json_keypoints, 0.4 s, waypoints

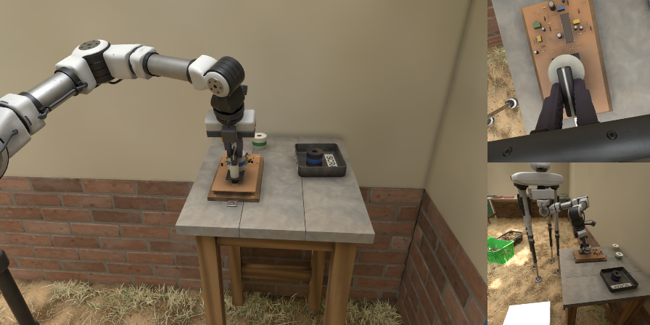R 760 97 104, 13 32 -94, 93 -36 1, 15. Camera 590 -670 496, 21 85 -47, 97 -26 -3
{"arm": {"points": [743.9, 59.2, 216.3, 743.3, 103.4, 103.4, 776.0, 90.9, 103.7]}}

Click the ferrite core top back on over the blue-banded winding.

{"arm": {"points": [744.3, 59.2, 216.3, 738.1, 105.4, 103.4, 781.1, 89.0, 103.7]}}
